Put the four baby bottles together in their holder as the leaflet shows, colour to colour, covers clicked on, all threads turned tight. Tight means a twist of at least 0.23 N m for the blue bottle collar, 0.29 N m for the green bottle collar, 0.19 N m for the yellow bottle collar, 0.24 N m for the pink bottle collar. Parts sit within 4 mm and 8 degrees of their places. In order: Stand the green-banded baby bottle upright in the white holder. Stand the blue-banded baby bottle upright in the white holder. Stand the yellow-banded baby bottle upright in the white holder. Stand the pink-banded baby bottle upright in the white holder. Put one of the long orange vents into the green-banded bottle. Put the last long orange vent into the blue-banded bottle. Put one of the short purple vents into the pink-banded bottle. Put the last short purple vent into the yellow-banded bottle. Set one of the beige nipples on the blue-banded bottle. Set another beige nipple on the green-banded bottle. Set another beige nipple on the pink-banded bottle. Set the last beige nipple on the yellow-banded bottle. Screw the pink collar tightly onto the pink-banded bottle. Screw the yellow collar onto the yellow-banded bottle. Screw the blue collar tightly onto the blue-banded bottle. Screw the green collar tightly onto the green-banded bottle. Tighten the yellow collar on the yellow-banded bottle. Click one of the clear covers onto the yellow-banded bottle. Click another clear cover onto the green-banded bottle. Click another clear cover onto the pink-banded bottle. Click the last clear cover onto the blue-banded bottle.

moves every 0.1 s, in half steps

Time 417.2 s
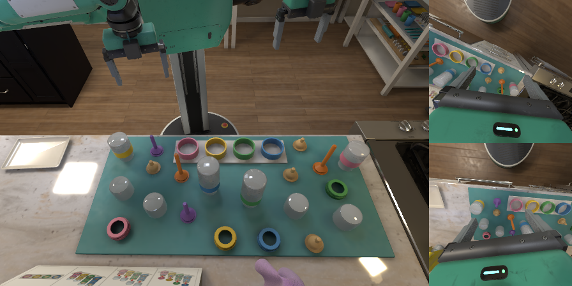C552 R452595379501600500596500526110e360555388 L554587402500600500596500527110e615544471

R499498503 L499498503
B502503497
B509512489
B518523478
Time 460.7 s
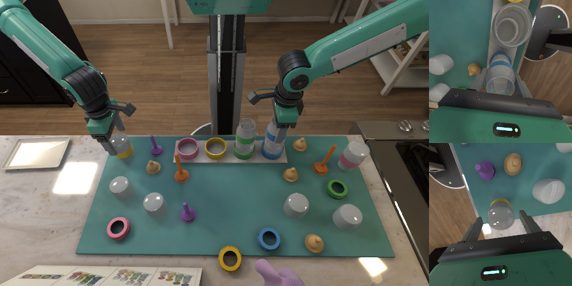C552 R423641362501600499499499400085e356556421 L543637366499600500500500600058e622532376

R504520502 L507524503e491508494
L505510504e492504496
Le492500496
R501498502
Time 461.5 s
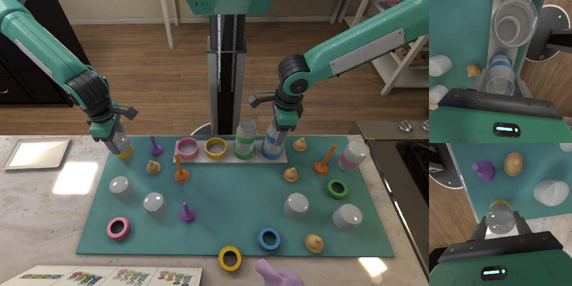C552 R423644362501600500500500400059e357557420 L544640366498600499500501600058e622533375

L504502502499500498518
hold
R502498503500500500490
L501498502502500499500
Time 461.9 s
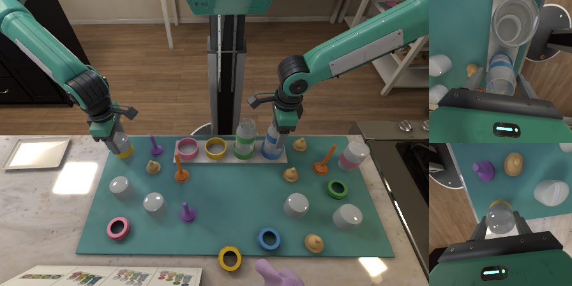C552 R423644362501600500500500400059e357557421 L544640366499600499500501600076e621533375

hold
R501498502
R501494502 L502496503
R503476501 L502480503
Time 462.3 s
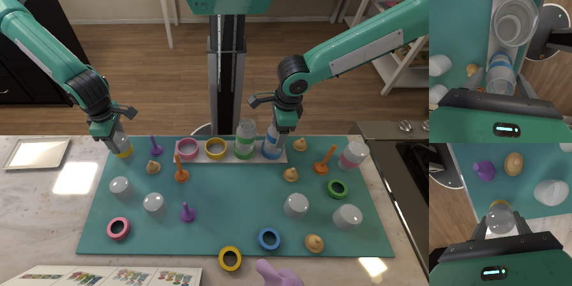C552 R423644362501600500500500400058e357557421 L544639366499600500500500600076e621533375

R506452501499500498500 L502458503
R517426500500500493500 L501434502499500503500
R532408500500500486500 L499422503500500507500
R550408500499500474500 L496434501501500516500
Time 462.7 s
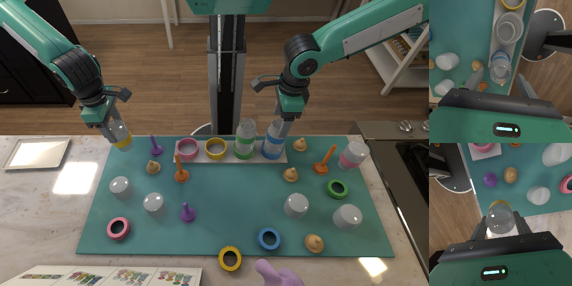C552 R427627362509600499500499400058e355553423 L544625366495600500500500600076e626526378

R567422499499500467500e497480502 L490454499501500526500e543490531
R573440497499500462500 L486468497501500533500
R573454494500500461500 L483476497502500535500
R573466497499500460500 L482480498503500537500
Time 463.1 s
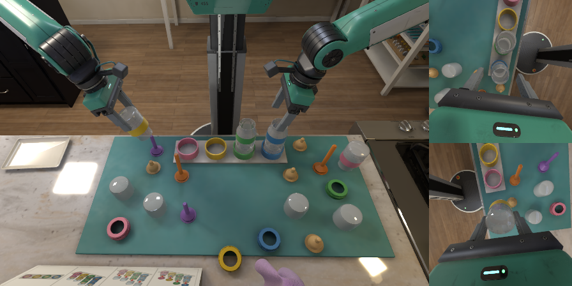C552 R443615361536593500500500400058e354550424 L540619365471596500500500600076e636527386

R571472498498500461500 L481480496501500538508
R571476498498500461500 L483480497501500538500
R570478496499500460500 L484478498501500538500
R570478496500500461500 L484478498501500538500
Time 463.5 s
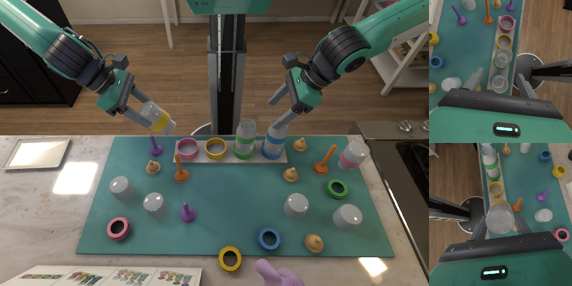C552 R458610360562578500500500400058e355554423 L536614364446584500500500600080e646534395

R570478496499500462500 L483478497501500538500
R569478499498500461500 L483476497501500538500e525538529
R568476498498500461500e512528485 L485476496501500538500e523540530
R568474498498502461500 L483474497500500539500
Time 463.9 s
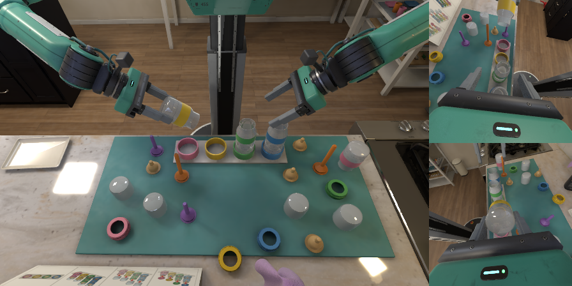C552 R473605360582558500500500400058e357560421 L533609362425566500500500600084e651542402

R568474498499502462500 L484474498500500539500
R568476500499500462500 L487476499501500538500
R567474499498500461500 L486474497501500538500
R564474498498500461500 L486472497501500538500
